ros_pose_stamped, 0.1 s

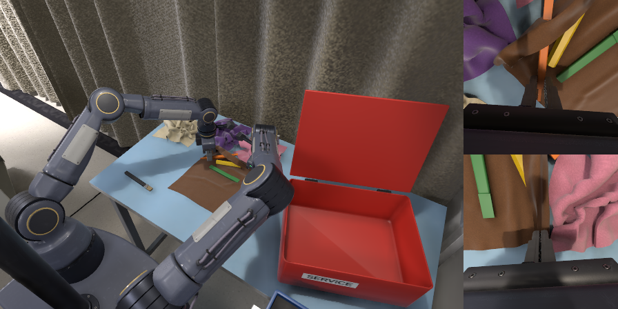R 653 -136 30, 17 13 -98, 98 0 17, 1. L 612 57 31, 0 0 -100, -77 -64 0, 11. Base. Camera -18 -448 868, 59 37 -72, 54 -84 0
right_pose: {position: {x: 0.6527, y: -0.1364, z: 0.0301}, orientation: {x: 0.700, y: 0.706, z: 0.107, w: 0.017}}
right_gripper: {position: 0.0012}
left_pose: {position: {x: 0.6121, y: 0.0568, z: 0.0313}, orientation: {x: -0.906, y: 0.424, z: -0.002, w: 0.001}}
left_gripper: {position: 0.0110}
base: {forward: 0.0000, left: 0.0000, turn_left: 0.000}

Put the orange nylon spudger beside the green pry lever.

right_pose: {position: {x: 0.6525, y: -0.1363, z: 0.0301}, orientation: {x: 0.700, y: 0.706, z: 0.107, w: 0.017}}
right_gripper: {position: 0.0000}
left_pose: {position: {x: 0.6100, y: 0.0562, z: 0.0365}, orientation: {x: -0.911, y: 0.412, z: -0.001, w: 0.001}}
left_gripper: {position: 0.0073}
base: {forward: -0.0001, left: -0.0001, turn_left: 0.000}
